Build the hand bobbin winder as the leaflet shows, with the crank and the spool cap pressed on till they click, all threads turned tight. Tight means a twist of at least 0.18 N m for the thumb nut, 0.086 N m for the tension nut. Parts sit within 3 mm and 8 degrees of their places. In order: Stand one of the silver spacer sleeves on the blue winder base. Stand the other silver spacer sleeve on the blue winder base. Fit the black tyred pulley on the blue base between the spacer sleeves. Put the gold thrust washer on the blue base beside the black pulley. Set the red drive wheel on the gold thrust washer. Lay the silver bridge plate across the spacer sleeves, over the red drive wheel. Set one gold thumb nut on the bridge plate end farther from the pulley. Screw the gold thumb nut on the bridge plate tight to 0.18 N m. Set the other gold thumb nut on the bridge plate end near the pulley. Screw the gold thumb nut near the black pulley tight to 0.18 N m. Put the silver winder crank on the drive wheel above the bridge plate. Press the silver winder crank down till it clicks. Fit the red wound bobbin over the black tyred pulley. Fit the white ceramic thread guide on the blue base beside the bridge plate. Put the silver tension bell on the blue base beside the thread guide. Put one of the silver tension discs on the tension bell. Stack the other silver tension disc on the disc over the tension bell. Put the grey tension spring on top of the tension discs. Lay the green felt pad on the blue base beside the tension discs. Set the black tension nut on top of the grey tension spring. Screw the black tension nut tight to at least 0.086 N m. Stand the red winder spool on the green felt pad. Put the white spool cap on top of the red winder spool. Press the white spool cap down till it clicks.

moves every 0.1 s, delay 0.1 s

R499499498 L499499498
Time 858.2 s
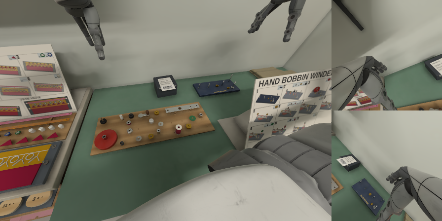C548 R597527370500600500455500589104t509490633i525612635m507613635r489613631e645537296 L452531347500600500545500411104t509510633i525388635m506387635r489387631e390499275

Li499500500m500502500
Li497500500m499521498r499511501
Li494500500m498547484r499545493
Li493500500m500558458r500563468
L500499499m501541454r501553444
Lm502517468r502524451
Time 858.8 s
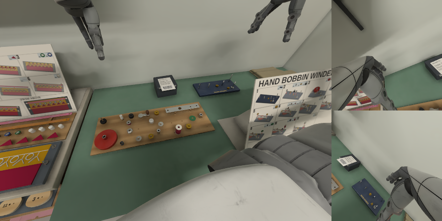C548 R597527370500600500455500589104t509490633i525612635m507613635r489613631e645537296 L452531347500600500545500411082t509510633i519388634m505436617r487433622e390499275

hold
Lm500501493r500500492
Lt500498501i499501500m500500495r500499497
Lt501494501i500504501
Lt502491501i500507501
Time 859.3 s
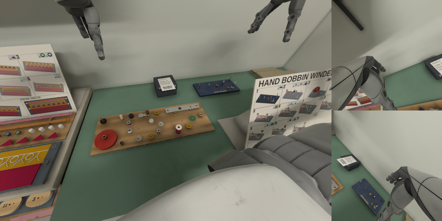C548 R597527370500600500455500589104t509490633i525612635m507613635r489613631e645537296 L452531347500600500545500411072t509510633i517390635m506453581r489457572e390499275

Lt502490500i500507499
Li500504499
Li500503498
Lt501498499i500504499
Lt501495500i500507500
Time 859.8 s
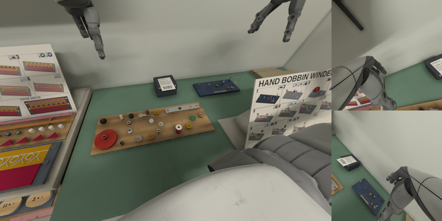C548 R597527370500600500455500589104t509490633i525612635m507613635r489613631e645537296 L452531347500600500545500411054t511498634i517402636m507453580r489456571e390499275

Lt502491500i500509500
Lt502490500i500511500
L499499497t502489500i500511500
Lt502489500i500511500
Lt502491500i500511500
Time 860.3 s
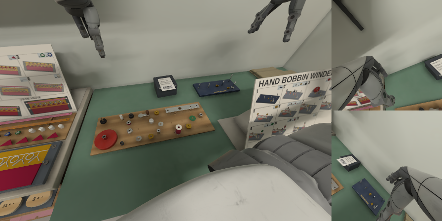C548 R597527370500600500455500589104t509490633i525612635m507613635r489613631e645537296 L452531347500600500545500411033t513484634i517418636m507453580r489456571e390499275

Lt501492500i499505500
Lt501493500i499504500
Lt500497499i501508498m500500499
Lt500502500i500502500m500499500 B500500499
Lt500500501 B500499495
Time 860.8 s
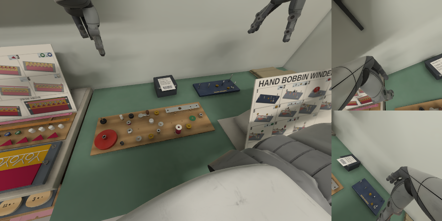C548 R597527370500600500455500589104t509490633i525612635m507613635r489613631e645537296 L452531347500600500545500411017t515474634i517429635m507453580r489456571e390499275

Lt500495499i500504499 B499496486
R501499499 Lt502480495i503519494m500500497r500500497 B499494477
Lt500498500i500498500m500501500r501500500 B498492467
Lm500500501r500500501 B498490459
Li498488503m500500502 B498488451
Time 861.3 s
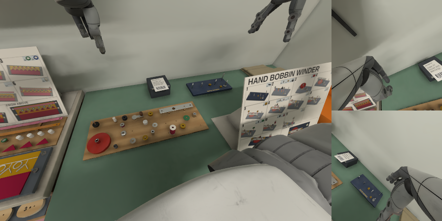C548 R598527371500600500455500589104t509490633i525612635m507613635r489613631e645537296 L452531347500600500545500411001t516463632i518439632m507453578r489456570e390499275

B497486443
B496484436
Lt500501500 B496483431
B496481426
B495480422
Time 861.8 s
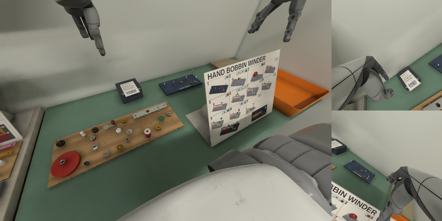C548 R597527370500600500455500589104t509490633i525612635m507613635r489613631e648537293 L452531347500600500545500411016t515472634i517427635m507453580r489456572e393499279

B495480419
B495480418
B495480418
B495480419
B495481420
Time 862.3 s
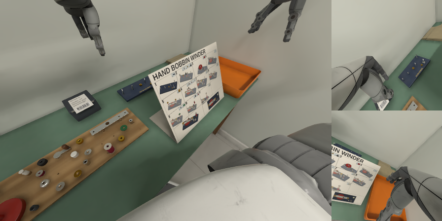C548 R597527370500600500455500589104t509490633i525612635m507613635r489613631e645537296 L452531347500600500545500411016t515472634i517427635m507453580r489456572e390499275

B495481423
B496482428
B496484433
B497485439
B497487446
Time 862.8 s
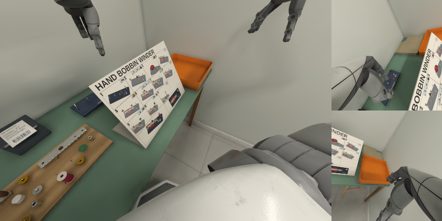C549 R597527370500600500455500589104t509490633i525612635m507613635r489613631e647537294 L452531347500600500545500411016t515472634i517427635m507453580r489456572e391499278

L499499498 B497489454
B498490462
B499492471
B499495481
B500498490
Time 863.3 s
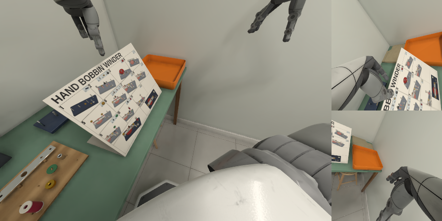C548 R597527370500600500455500589104t509490633i525612635m507613635r489613631e644537296 L452531347500600500545500411016t515472634i517427635m507453580r489456572e389499275

hold
hold
hold
hold
hold
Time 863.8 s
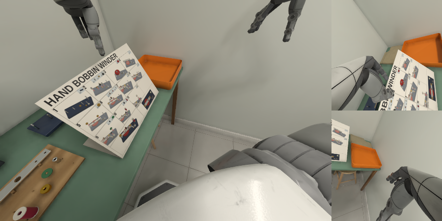C548 R597527370500600500455500589104t509490633i525612635m507613635r489613631e645537296 L452531347500600500545500411016t515472634i517427635m507453580r489456572e390499275

hold
hold
hold
R500496498 L500497498
R500492498e500493500 L500492498e501494501
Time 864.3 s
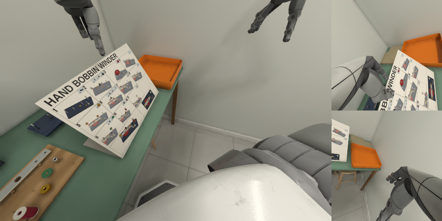C548 R597527370500600500455500589104t509490633i525612635m507613635r489613631e645537296 L452531347500600500545500411016t515472634i517427635m507453580r489456572e390499275

R499488498e500488500 L500488499e501489502
R499484498e500484500 L499484499e501485502
R500480499e500481500 L499481498e501482501
R500476499e499478501 L499477498e501479501
R499473498e499475502 L500473498e502477501
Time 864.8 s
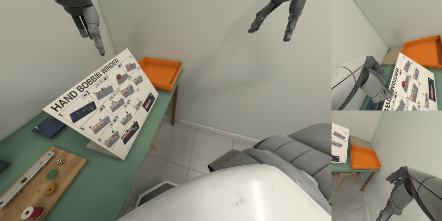C548 R597526371500600500455500589104t509490633i525612635m507613635r489613631e645536297 L452531347500600500545500411016t515472634i517427635m507453580r489456572e390497275

R499474498e499476501 L500474498e502478501
R500478498e500478500 L499478499e501480502
R500478499e500478500 L499478499e501480502
R499477499e500477501 L500477499e501479501
R499479498e500479500 L500479498e501480501
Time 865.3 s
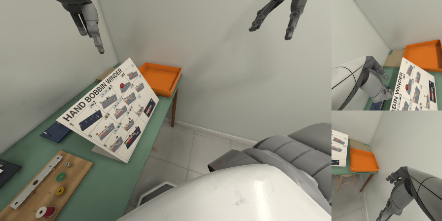C548 R597526370500600500455500589104t509490633i525612635m507613635r489613631e645536297 L452530347500600500545500411016t515472634i517427635m507453580r489456572e390498275

R499478498e500479500 L499479498e501481501
R500479498e500480501 L499479498e501481501
R499479498e500480501 L499480498e501481502
R499478498e500479500 L500479498e501480502
R499479498e500479500 L500479498e501480502
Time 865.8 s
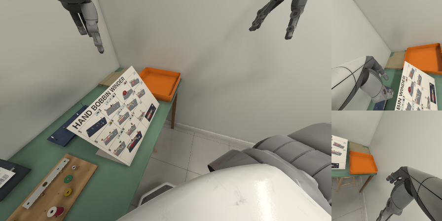C548 R597525370500600500455500589104t509490633i525612635m507613635r489613631e644536297 L452530347500600500545500411016t515472634i517427635m507453580r489456572e390498275

R500478498e500478500 L499477498e501479501
R500478498e500478500 L499478498e501480502
R499477498e500478500 L499478499e501479502
R499477499e500477500 L500478499e501478502
R500475499e499476501 L500476498e502477501
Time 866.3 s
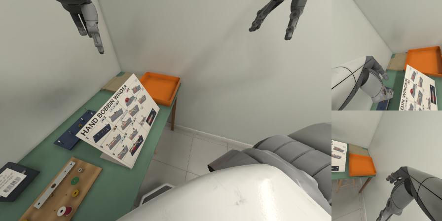C548 R597526370500600500455500589104t509490633i525612635m507613635r489613631e645535297 L452530347500600500545500411016t515472634i517427635m507453580r489456572e390497275

R500477498e500478500 L500478498e501480501
R499479498e500479500 L499478498e501481502
R499479498e500479500 L499479498e501481502
R499478498e500479501 L499478498e501480501
R499479498e500479500 L499479498e501481502
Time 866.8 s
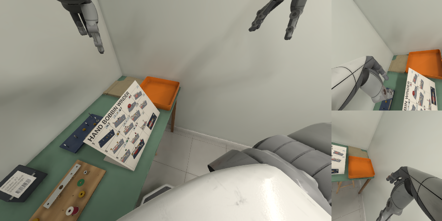C548 R597525370500600500455500589104t509490633i525612635m507613635r489613631e644535297 L452530347500600500545500411016t515472634i517427635m507453580r489456572e390497275

R500478498e500479500 L499479498e501480502
R500477498e500478500 L500478498e501479502
R499477498e500477500 L500477498e501478502
R499479498e500478499 L500479498e501479502
R499483498e501481499 L499483498e500482502
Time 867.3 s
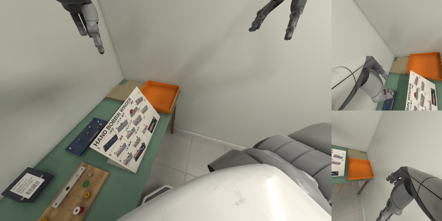C548 R597526370500600500455500589104t509490633i525612635m507613635r489613631e645535296 L452530346500600500545500411016t515472634i517427635m507453580r489456572e390497275

R500487498e501486499 L499488498e500487502
R500491498e500491500 L499492498e501493502
Le501498501
hold
R499498498
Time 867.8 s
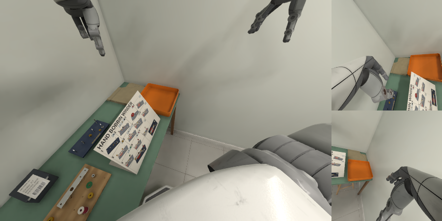C548 R597527370500600500455500589104t509490633i525612635m507613635r489613631e645537296 L452531346500600500545500411016t515472634i517427635m507453580r489456572e389499275

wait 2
L499499498
L499501499500500499500
L499504499500501498500
L499507500499501497500
L499510500499502496500
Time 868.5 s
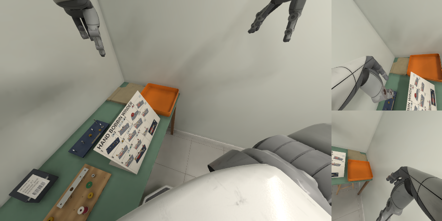C548 R597527370500600500455500589104t509490633i525612635m507613635r489613631e645537296 L452533347502600499545499411016t515472634i517427635m507453580r489456572e388501275

L499514500499503495500
L498517501499503493500e489523503
L498520501499503491500e487528503
L497523501499503490500e487530502
L497525500499503490500e486532500
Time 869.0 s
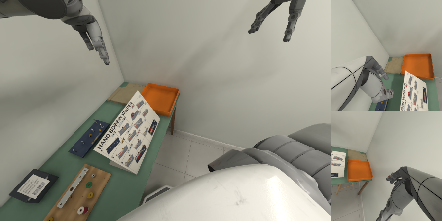C548 R597527370500600500455500589104t509490633i525612635m507613635r489613631e645537296 L452541348512599497540492409016t515472634i517427635m507453580r489456572e384509275

L498527499498503489500e485534498
L498528499499503487500e484539496
L496530498499503486500e483542493
L494531497500503486500e482545489
L491532496501502486500e483547486
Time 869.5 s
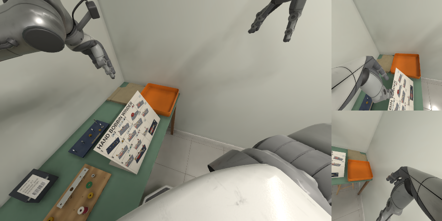C548 R597527370500600500455500589104t509490633i525612635m507613635r489613631e645537296 L452556348533594493532482407016t515472634i517427635m507453580r489456572e375528273

L488533495502501486500e483550482
L484533495502500487500e483551476
L478534495503499488500e486551473
L473536493504498490500e486551466
L468539490505497493500e488551461
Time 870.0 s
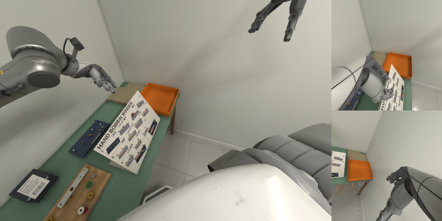C548 R597527370500600500455500589104t509490633i525612635m507613635r489613631e645537296 L446574347554584496526478406016t515472634i517427635m507453580r489456572e366554262

L464541488506496495500e491548458
L462542485506495496500e493545453
L461544480505494498500e496542449
L461544475505494500500e499538446
L461544471505494501500e501534443
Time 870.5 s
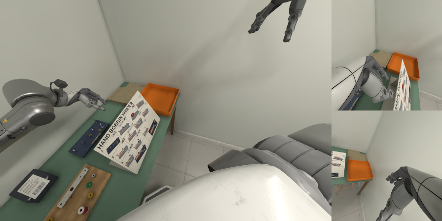C548 R598527370500600500455500589104t509490633i525612635m507613635r489613631e645537296 L427596341561578508531485406016t515472634i517427635m507453580r489456572e362579237

L462544466505494503500e504529441
L464544461504495505500e506524439
L466542457503496506500e509518439
L468540454502496507500e511513439
L471538451502497508500e513507440
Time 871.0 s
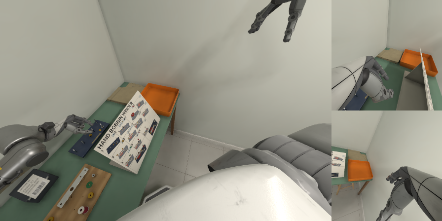C548 R598527371500600500455500589104t509490633i525612635m507613635r489613631e645537296 L405622321554582521541496409016t515472634i517427635m507453580r489456572e365595198

L475535448501498509500e514502441
L478532447500499510500e515497444
L481528446499500511500e515491447
L485524446499501511500e516487449
L488521447498502511500e516484453
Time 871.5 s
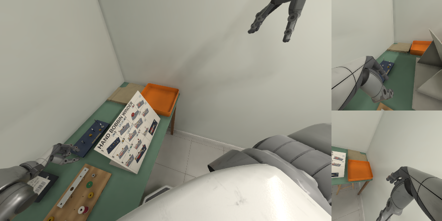C548 R598527371500600500455500589104t509490633i525612635m507613635r489613631e645537297 L393638296539589523544504410016t515472634i517427635m507453580r489456572e372593173

L492518447497503510500
L495515449497504510500
L498512451497506510500
L500510454496506509500
L502507456496507509500
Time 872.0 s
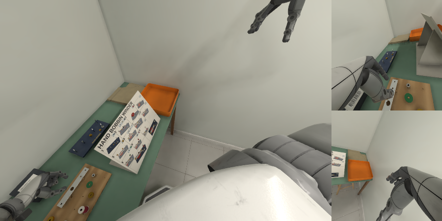C548 R597527371500600500455500589104t509490633i525612635m507613635r489613631e645537297 L388648265521596517535509407016t515472634i517427635m507453580r489456572e383580146

L504505459496507508500
L506504462496507507500
L507502465496507506500
L507501468496508506500e506473487
L507501472497508505500e504474490
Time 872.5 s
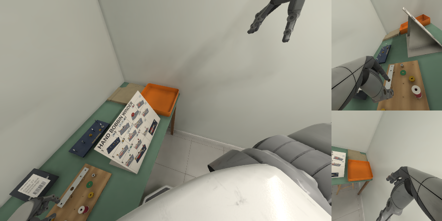C548 R597527371500600500455500589104t509490633i525612635m507613635r489613631e645537297 L390650246510599509523506403016t515472634i517427635m507453580r489456572e388569136

L507500475497507504500
L508499478497506503500
L508498481497506503500
L507499483498505502500
L506499486498505502500
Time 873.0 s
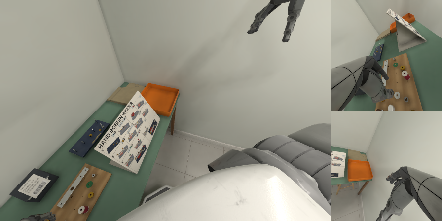C548 R597527371500600500455500589104t509490633i525612635m507613635r489613631e645537297 L394650233502600503510502400016t515472634i517427635m507453580r489456572e391557131

L505499489498504501500
L503499492499503501500
L502499494
hold
L501500498
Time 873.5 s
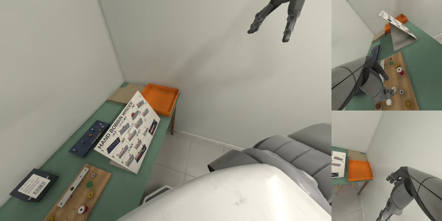C548 R597527371500600500455500589104t509490633i525612635m507613635r489613631e645537297 L396649228500600500503500400016t515472634i517427635m507453580r489456572e393552130

L500500499
hold
hold
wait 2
L500500500
hold
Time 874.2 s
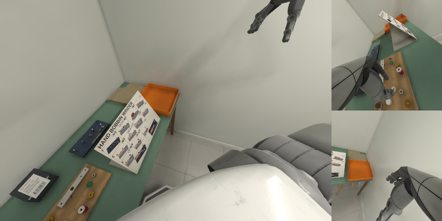C548 R597527371500600500455500589104t509490633i525612635m507613635r489613631e645537297 L396649228500600500503500400016t515472634i517427635m507453580r489456572e393552130

L500500500
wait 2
L501508499499494500500
L501515498499488500500e519532490
L501518498500485500500e526539488
L501518498500484500500e530540488
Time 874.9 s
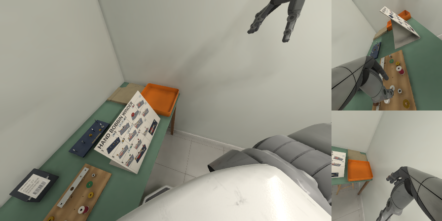C548 R597527371500600500455500589104t509490633i525612635m507613635r489613631e645537297 L397653228500600499512499401016t515472634i517427635m507453580r489456572e396559127

L502519498500484500500e533541491
L502519499500485500500e533539493
L501518499500487501500e530534496
L501517499500490501500
L500514499500494500500
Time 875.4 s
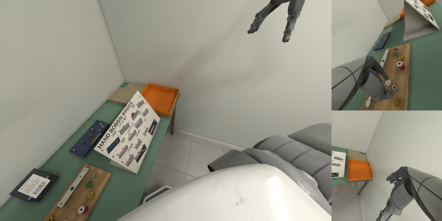C548 R597527371500600500455500589104t509490633i525612635m507613635r489613631e645537297 L397664227500600500541500409016t515472634i517427635m507453580r489456572e415582123

L500511499
L499506500
L499502500
hold
L500500499
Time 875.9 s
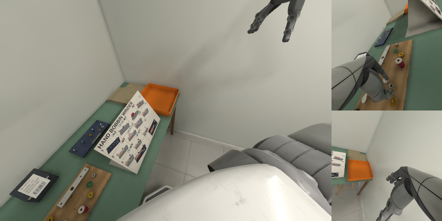C548 R597527371500600500455500589104t509490633i525612635m507613635r489613631e645537297 L398668227500600500544499410016t515472634i517427635m507453580r489456572e417585124

hold
L500504500
L500509501
L500511500
L500510500
L499508500
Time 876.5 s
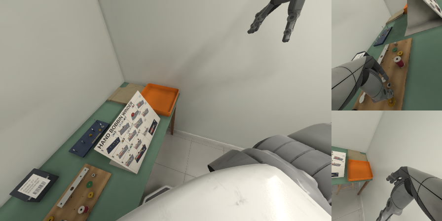C548 R597527371500600500455500589104t509490633i525612635m507613635r489613631e645537297 L398671228500600500544499410016t515472634i517427635m507453580r489456572e418588125

L499507499
hold
hold
hold
Lt501497500i500503500
Lt501495500i500505500
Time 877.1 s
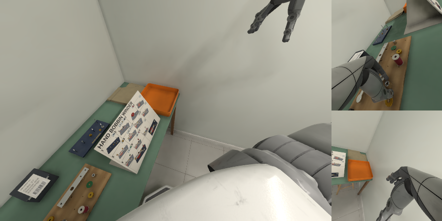C548 R597527371500600500455500589104t509490633i525612635m507613635r489613631e645537297 L398674228500600500544500410016t515472634i517427635m507453580r489456572e419590125

hold
Lt501496500i500505500
Lt500497500i500505500
Lt500497500i500505500
Lt501497500i501506500
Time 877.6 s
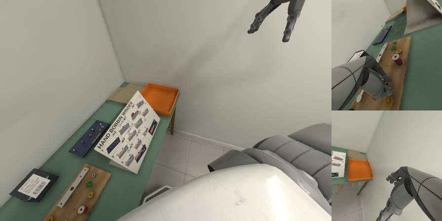C548 R597527371500600500455500589104t509490633i525612635m507613635r489613631e645537297 L398674228500600500544500410006t516466634i517434636m507453580r489456572e419589125

Lt501496500i501504500
Lt500498500i500503499
Lt501494498i501507497m500500498r500500498
Lt501489496i502512495m500500496r500500497
Lt501487496i502512496r500500497
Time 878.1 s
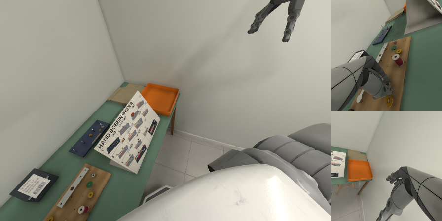C548 R597527371500600500455500589104t509490633i525612635m507613635r489613631e645537297 L398674228500600500544500410003t516464634i517438635m507453578r489456570e419589125

L500499500t501487496m500500497r500500497
L500495500t501488496m500500497r500500497
L499490500t501488496i502512496m500500497r500500497
L497485505t501489497m500500497r500499497
L494482514t501489497m500500497r500499497
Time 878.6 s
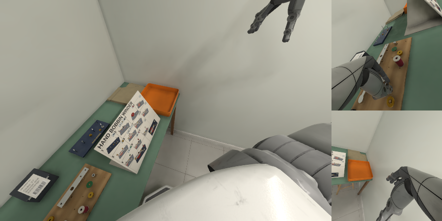C548 R597527371500600500455500589104t509490633i525612635m507613635r489613631e645537297 L398671228500600500544499410002t516463634i517438635m507453574r489456566e418588125

L488483528500501500500
L483486540500502500500t501488496m500500497r500499497
L481488546500503500500t501487496m500500497
L480487547500503500500t501487496m500500497r500499498e456511539
L480486547500503500500t501487496i501513495m500499498r500499499e458508541
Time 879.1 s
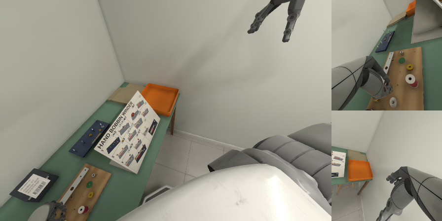C548 R597527371500600500455500589104t509490633i525612635m507613635r489613631e645537297 L390663247500600500541500409002t516463634i518438635m507452570r489454561e402592136

L481486546501503500500t502487496i502513495e462507542
L481486546501503500500t501487496e466506542
L481487546500503500500e469505544
L481491547500503500500e474507545
L480496547501503500500e478508545
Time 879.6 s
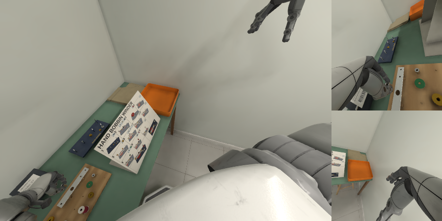C548 R597527371500600500455500589104t509490633i525612635m507613635r489613631e645537297 L380657272500600499536499407002t516464634i518438635m507451568r489453561e382596159

L481498547501503500500
L481499547501503500500
L481499548501503500500
L480499547501502500500
L481499546501502500500
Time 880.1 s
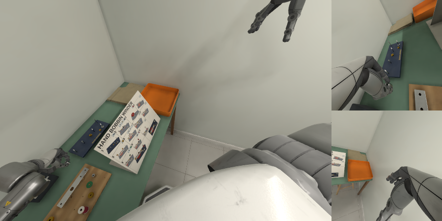C548 R597527371500600500455500589104t509490633i525612635m507613635r489613631e645537297 L368656301500600499530499405002t516464634i518438635m507451568r489453561e371601188

L483500542501502501500
L487503532501502501500
L491506521
L496508509
L499509501
